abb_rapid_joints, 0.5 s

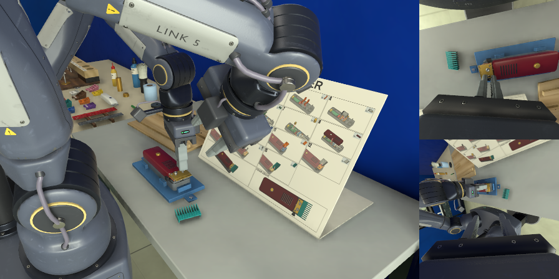R joints 15 -8 -15 111 20 89 -33, 283 -263 241, 0 71 -71, 0 -71 -71, 46. L joints -22 45 31 106 -42 58 62, 344 -60 72, 1 0 -100, 26 96 0, 8. Torso joints 532. Base. Camera 17 -665 469, 50 74 -44, 82 -57 -3
T_ROB_R: MoveAbsJ [15.4,-7.6,-14.9,111.4,19.7,88.7,-32.6], vmax, fine, tool0;
T_ROB_R: g_MoveTo 45.8;
T_ROB_L: MoveAbsJ [-21.7,44.7,30.5,105.7,-42.1,58.1,62.2], vmax, fine, tool0;
T_ROB_L: g_MoveTo 7.6;
Set_torso [532.2];
Set_base [0.0,0.0,0.0];

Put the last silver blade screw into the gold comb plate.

T_ROB_L: MoveAbsJ [-22.0,45.7,29.7,106.1,-43.0,56.8,62.9], vmax, fine, tool0;
T_ROB_L: g_MoveTo 0.0;
